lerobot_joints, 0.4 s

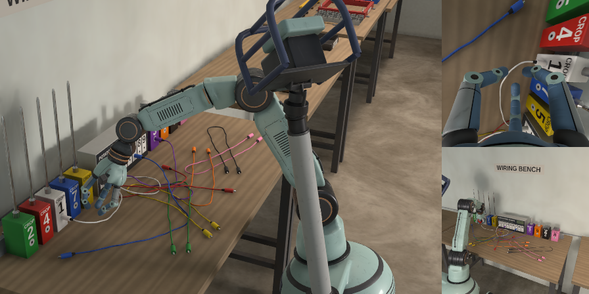R joints -22 13 91 10 41 31, 539 255 81, 30 33 -90, 93 -32 20, 29, tips 0 -23 147, 19 11 146, -19 12 147. Torso joints 80. Base. Camera -301 1491 1005, 32 -84 -45, -93 -37 3
{"j1.pos": -21.9, "j2.pos": 12.8, "j3.pos": 91.3, "j4.pos": 10.3, "j5.pos": 40.5, "j6.pos": 30.7, "grip.pos": 20, "thumb_x.pos": 0.0, "thumb_y.pos": -22.7, "thumb_z.pos": 146.5, "index_x.pos": 19.3, "index_y.pos": 11.2, "index_z.pos": 146.2, "middle_x.pos": -19.5, "middle_y.pos": 11.6, "middle_z.pos": 146.5, "t1.pos": 80.4, "forward.pos": 0.0, "left.pos": 0.0, "turn_left.pos": 0.0}

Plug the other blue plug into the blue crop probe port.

{"j1.pos": -30.7, "j2.pos": 23.0, "j3.pos": 79.2, "j4.pos": 9.1, "j5.pos": 41.8, "j6.pos": 69.7, "grip.pos": 21, "thumb_x.pos": 0.0, "thumb_y.pos": -22.6, "thumb_z.pos": 146.5, "index_x.pos": 18.9, "index_y.pos": 11.1, "index_z.pos": 146.2, "middle_x.pos": -18.9, "middle_y.pos": 11.1, "middle_z.pos": 146.3, "t1.pos": 80.4, "forward.pos": 0.0, "left.pos": 0.0, "turn_left.pos": 0.0}
